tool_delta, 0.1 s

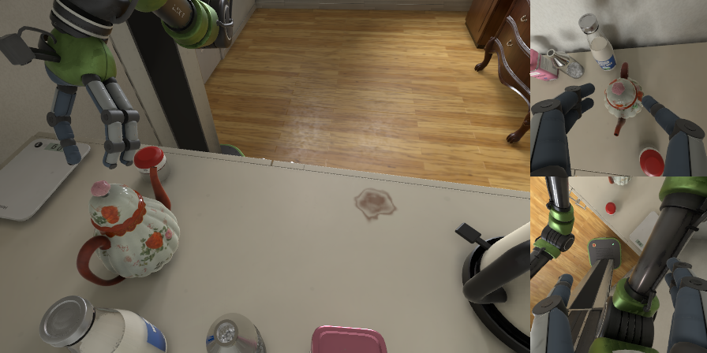R -404 -73 560, 3 100 -4, -83 0 -56, 126, tips 0 -75 146, 12 74 147, -12 74 147. L -242 251 269, -2 79 -62, -94 20 28, 67, tips 0 42 146, 12 -41 147, -12 -43 147. Camera 1327, -5 76 65, 100 7 0

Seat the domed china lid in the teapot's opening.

R500500500500500500500 L462502450501506492514t500507500i500493500m500495499
